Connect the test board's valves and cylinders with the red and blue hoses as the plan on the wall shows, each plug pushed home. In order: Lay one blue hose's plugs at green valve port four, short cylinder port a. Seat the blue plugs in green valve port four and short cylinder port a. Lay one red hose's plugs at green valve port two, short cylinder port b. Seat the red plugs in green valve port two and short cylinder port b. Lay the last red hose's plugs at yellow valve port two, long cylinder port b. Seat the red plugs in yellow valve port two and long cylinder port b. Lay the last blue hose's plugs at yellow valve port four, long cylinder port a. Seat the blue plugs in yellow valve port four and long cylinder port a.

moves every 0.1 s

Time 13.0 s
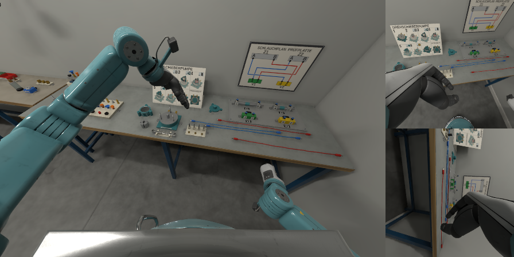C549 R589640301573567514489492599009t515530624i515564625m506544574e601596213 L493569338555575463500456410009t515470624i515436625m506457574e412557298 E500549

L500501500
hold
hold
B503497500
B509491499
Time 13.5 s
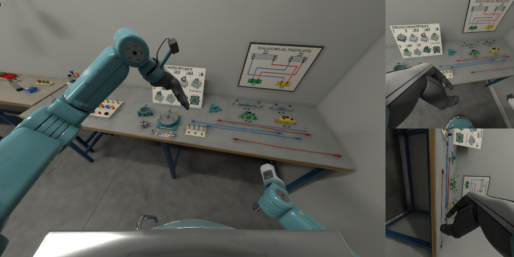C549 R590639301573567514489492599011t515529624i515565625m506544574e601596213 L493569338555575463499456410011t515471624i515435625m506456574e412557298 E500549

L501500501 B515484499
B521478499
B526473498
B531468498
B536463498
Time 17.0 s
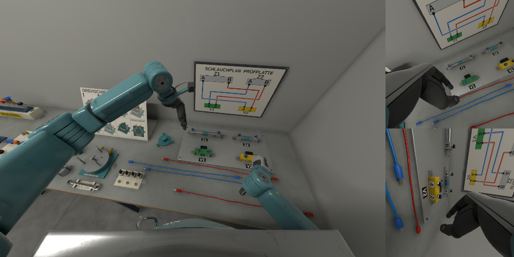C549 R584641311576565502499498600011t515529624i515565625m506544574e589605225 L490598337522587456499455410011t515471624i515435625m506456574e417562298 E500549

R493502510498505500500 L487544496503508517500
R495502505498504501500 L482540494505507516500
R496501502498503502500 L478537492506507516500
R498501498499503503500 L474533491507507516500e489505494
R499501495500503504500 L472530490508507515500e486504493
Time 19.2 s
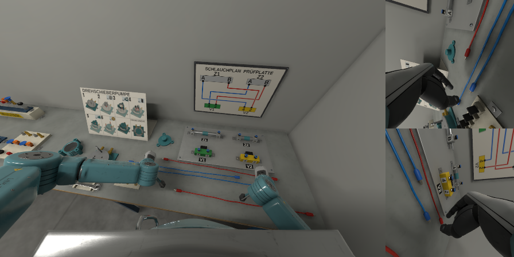C549 R584651299560580490514502599011t515529624i515565625m506544574e587605216 L437651322440579508484498401011t515471624i515435625m506456574e398576280 E500549

R499509501500499500500e502500502 L501510501
R499519501e500501503 L501520501500501500500
R500524500 L502524500
R499524500 L501523500500501499500
R499521500500499500500 L501521500
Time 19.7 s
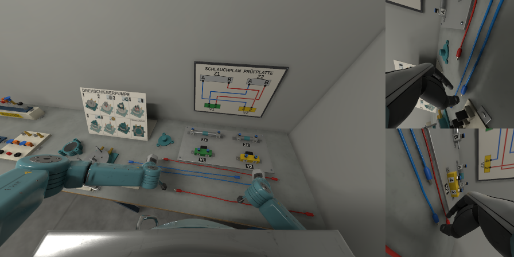C549 R584660299560580491513502599011t515529624i515565625m506544574e586605216 L437660322440580508483498401011t515471624i515435625m506456574e401580279 E500549

R500517500 L500518500
R500513500 L500514500
R500510500 L501509500
R500506500 L501505500
R500503500 L500503500
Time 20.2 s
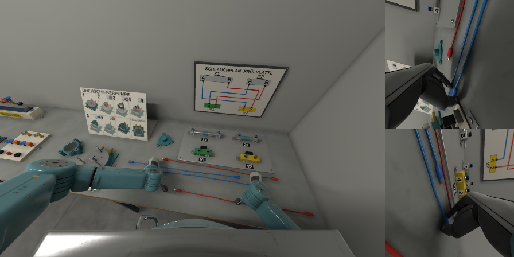C549 R584666299560579491512502599011t515529624i515564625m506544574e585606217 L437666322440580509483498401010t515471624i515435625m506456574e404584278 E500549

hold
R500502499499500500500 L499502499
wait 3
Rt500505500i501496500 Lt500495500i500504500
R501502500 L498502499
Rt500505500i501495500 Li501505500
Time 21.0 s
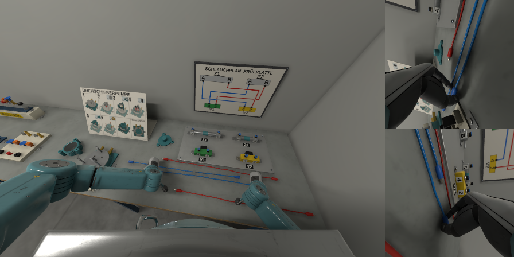C549 R584666299560579491512502599008t515531624i515564625m506544574e585606217 L437666322440580509483499401008t515469624i515436625m506457574e404584278 E500549

Rt500504500i501495500 L498503498t500496500i501506500
Rt500504500i501495500 Lt500496500i501506500
Rt500504500i501494500 Lt500496500i501507500
Rt500501500i501497499 Lt500499500i501505499
Rt501507498i502490497m500500499 Lt501494498i502511496m500500499
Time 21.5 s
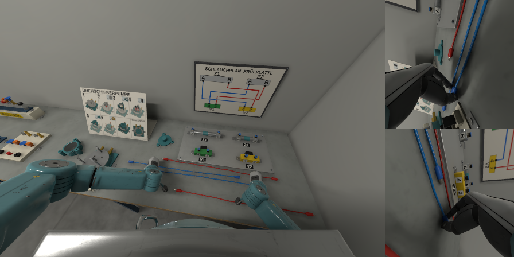C549 R584666300560579492512501599002t515535625i515561627m506544574e585606217 L437666322441580510483499401002t515465625i515439627m506457574e404584278 E500549

R500501498t501513495i503484494m500500497 L499501498t501487495i503517493m500500497
R498490499500501501500t502518493i504480492 L502490498t502482493i504521492e497493505
R495477502501502502500m500500497 L506476499498499498500i503518493m500500497e493487507
R492464507504505503500t501512496i501486495m500500497 L511462502496496495500t501487496i502513496m500500497e490482508
R489457511507508505500t501508498i499491498m500500497 L515455504494494491500t501489496i501511496m500500497e490480509
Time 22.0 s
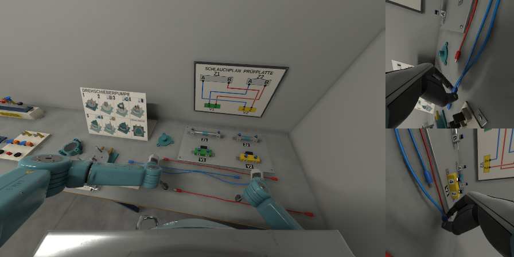C549 R582657301558581492516499599000t515536624i518559626m506544570e584606217 L440657322443582506485496401001t515465624i516442626m506456570e401579280 E500549

R488457514510510506500i500490497m500500497 L517454507493493488500t501487496i502513496m500500497e491480509
R489461516511511507500t502511496i502488496m500500497 L518456508492491487500t502485495i503515494m500500497e493482508
R490466516511512508500t502514495i502487495m500500497 L517461507492491486500t502483494i503517494m500500497e496484508
R491470516512512508500t502509497i501492497m500500497 L517465507492491486500t502489496i502511496m500500497
R492473516512512508500m500500497 L515469508492491486500t501492497i500508497m500500497
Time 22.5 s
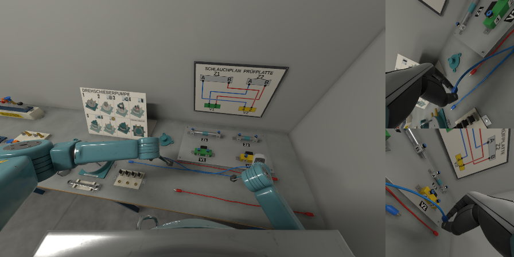C549 R575637309545589498536483592001t515535624i516559626m507544566e576609222 L450635324465593486498485401001t515465624i516441626m506456566e398570284 E500549

R492475516512512508500e485504515 L515471508492491486500m500500497
R493477517512512508500m500501498e494501520 L515474508492491485500m500499498
R494478518512511509500e496501521 L517476508493492485500t501491498
R494481519512510510500e495501520 L517479509494492485500
R494483520511509511500e499499521 L518481509495493484500
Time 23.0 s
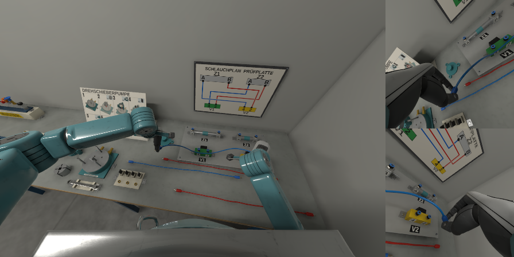C549 R572626318532594510556473578002t515535624i516559626m507545563e571611232 L459622328492595471506472404002t515465624i516441626m507455563e398566287 E500549

R496486522511508512500e499498519 L519485509497493483500
R498489524512507513500e502498517 L521488509498494483500
R499492526512505514500e506497516 L522493509500495483500
R501495527511504515500t501510497i501490497e504497513 L523497510502495483500
R501499528511502516500e500499508 L523501510503496484500
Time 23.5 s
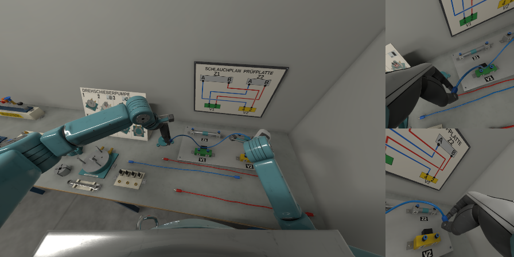C549 R569620331511596527572474564002t515535624i516559626m507545563e573609241 L471616332525591468507465406002t515465624i516441626m507455563e398568286 E500549

R502502529511500516500t502512496i502489496e500499505 L524505510505497484500
R504505529511499515500t502513496i502487496e502499504 L525509509507497484500
R505507529510498515500t502515495i502485495 L525512509509498485500t501491497i501510497
R506511530510496516500t502517494i503483494 L525516509510498485500t501489496i502512496
R507513531510495516500t502518493i503481493 L524518510510498485500t501487496i502513496
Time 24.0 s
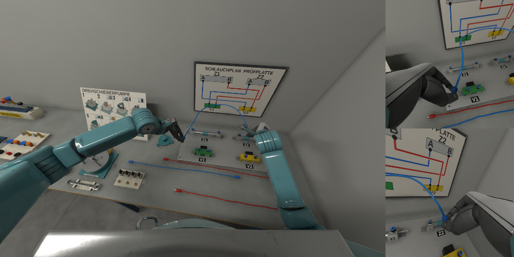C549 R570623350480587545578486561001t516536624i516559626m507545563e574609244 L487620339554582481503476403002t516465624i516441626m507455563e401577282 E500549

R507515531510495516500 L525520510510498485500t502485495i503515495
R507517530509495515500i503482493 L525521509511499486500t502484494i503517494
R507519529509495514500 L524524509510499486500t502482494i503519493
R506521527509496514500 L522525509509499487500
R505523523507497512500 L518526507508499489500
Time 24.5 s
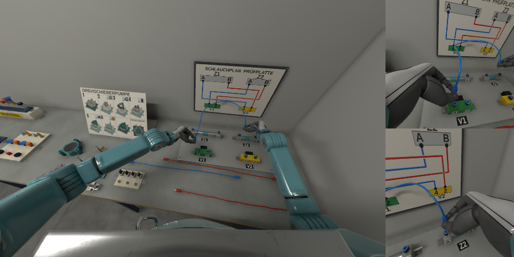C549 R572631366453569556575497566001t516536624i516559626m507545563e578606250 L501631344574567496501493400001t516464624i516441626m507455563e410590275 E500549

R504524518505497509500 L514527505507499492500
R503521510504498505500 L509523503504499495500t501485495i503516494
R502517504502499502500 L505517502502499497500t501491497i502511497m500500499
R500510501t502515495i503484494 L501510500t500493497i501509497
R500504501500500500500t501509497i502489496
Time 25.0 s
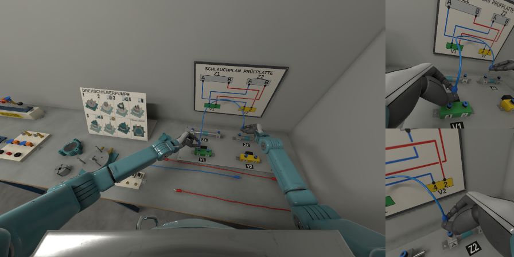C549 R573641371445561558573500569001t516536624i516559626m507545563e581604254 L506642346580560501501500400002t516464624i516441626m507455562e417595272 E500549

R500501500t501507498i502491497
Ri501491497
Rt501508498
hold
hold
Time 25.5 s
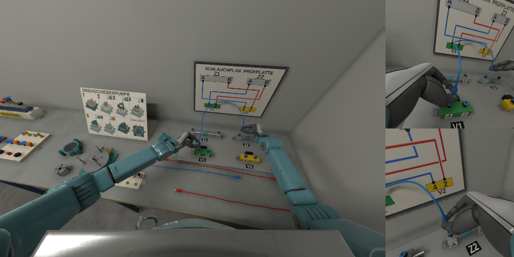C549 R574641371446561558573500568002t516535624i516559626m507545563e581604255 L505642346580560501502500400002t516465624i516441626m507455562e417595272 E500549

hold
hold
hold
hold
hold
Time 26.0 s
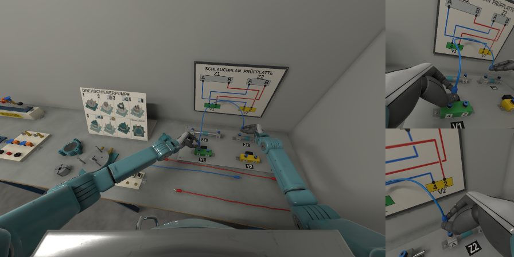C549 R573641371446561558573500568002t516535624i516559626m507545563e580604254 L505642346580560501502500400002t516465624i516441626m507455562e417595272 E500549

R500504500502500501500 L501504501501500500500
R500508500504500502500 L501509501502500500500
R500510500505501502500 L501511500502501500500
R501510499504501501500 L501510500
R500509499 L501508501501500500500
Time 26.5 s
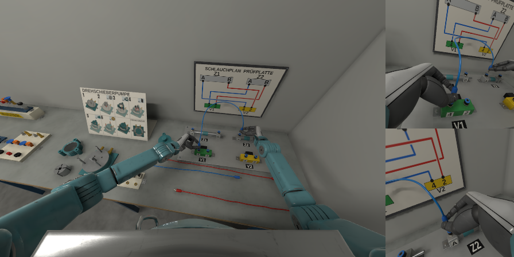C549 R573644371445556562573498568002t516535624i516559626m507545563e580604254 L506646346580561502501502400002t516465624i516441626m507455562e419596272 E500549

R501508500501500500500 L500507501
R500506500 L499507500
R500505500 L500505500
R500504500 L500505500
R500504500 L500504500
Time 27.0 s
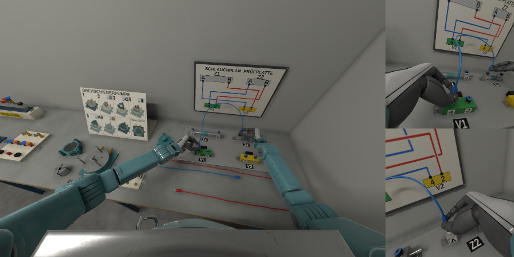C549 R574647371445555562573497568002t516535624i516559626m507545563e580604255 L506649346580560503501503400002t516465624i516441626m507455562e421596272 E500549

R500503500t500509497 L500503500
R499503500 L500503500
hold
Rt500510497 Lt500490497
Rt500511496i502488496 Lt500489497i502511497
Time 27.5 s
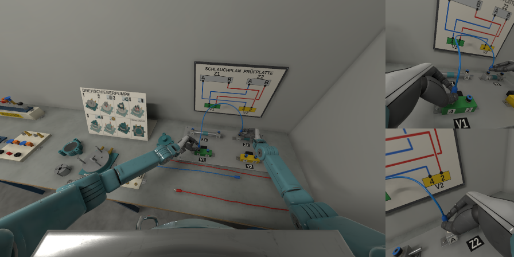C549 R574648372445555563573497568002t516536624i516559626m507545563e580604256 L506650347580560503501503400002t516465624i516441626m507455562e421596273 E500549

Rt500513496i502487496 Lt500487496i502513496
Rt501515495i503485495 Lt501485496i503515495
Rt501517494i503483494 Lt501484494i503517493
Rt501518494i503481493 Lt501482494i503519493
Li503519492
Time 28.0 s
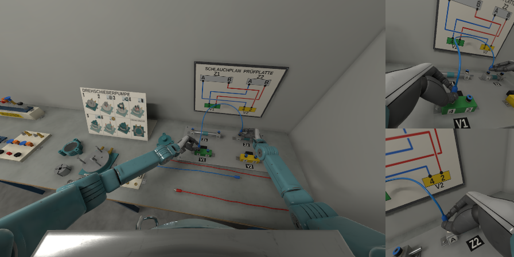C549 R574649372445555563573497568001t516536624i516559626m507545563e580604256 L506650347580560503501503400001t517464624i516441626m507455562e421596273 E500549

hold
hold
hold
hold
hold
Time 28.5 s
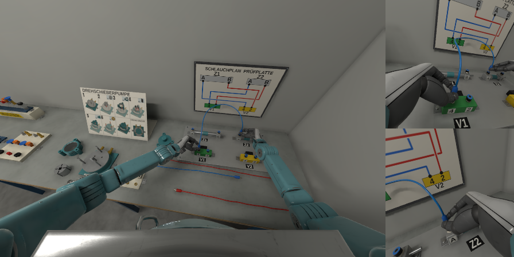C549 R574648372445555563573497568000t516537624i516559626m507545563e580604256 L506650347580560502501503400001t517464624i517441626m507455562e421596273 E500549

hold
hold
hold
hold
hold
R500503500t501520492i504478491 L500503500t501479491i503521491m500500501
